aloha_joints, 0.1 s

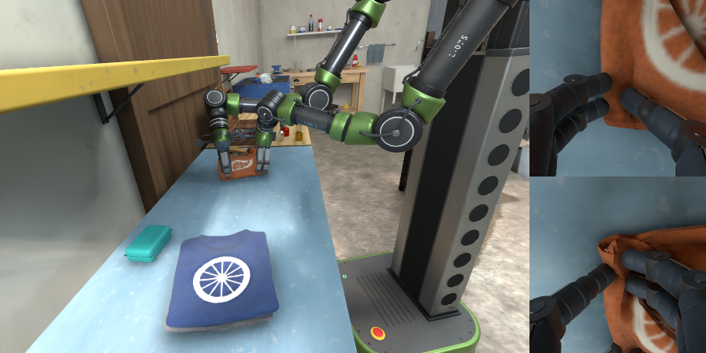R joints 3 25 73 44 -100 94, 608 -167 26, -3 5 -100, 2 -100 -5, 6, tips 0 -11 146, 12 12 147, -12 12 147. L joints -41 17 84 24 -69 127, 492 -170 25, 17 1 -98, 3 -100 -1, 7, tips 0 11 146, 12 -13 146, -12 -14 147. Torso joints 618. Base. Camera 596 661 389, -13 -89 -43, -98 17 -6
[-0.716, 0.301, 1.475, 0.420, -1.198, 2.210, 0.05, 0.000, 0.011, 0.146, 0.012, -0.013, 0.146, -0.012, -0.014, 0.147, 0.051, 0.432, 1.280, 0.760, -1.747, 1.632, 0.05, 0.000, -0.011, 0.146, 0.012, 0.012, 0.147, -0.012, 0.012, 0.147, 0.618, 0.000, 0.000, 0.000]

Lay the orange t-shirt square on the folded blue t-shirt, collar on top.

[-0.717, 0.304, 1.465, 0.420, -1.192, 2.209, 0.00, 0.000, 0.006, 0.146, 0.012, -0.009, 0.146, -0.012, -0.009, 0.146, 0.055, 0.434, 1.270, 0.761, -1.746, 1.626, 0.00, 0.000, -0.004, 0.145, 0.012, 0.006, 0.147, -0.012, 0.007, 0.147, 0.618, 0.000, 0.000, 0.000]
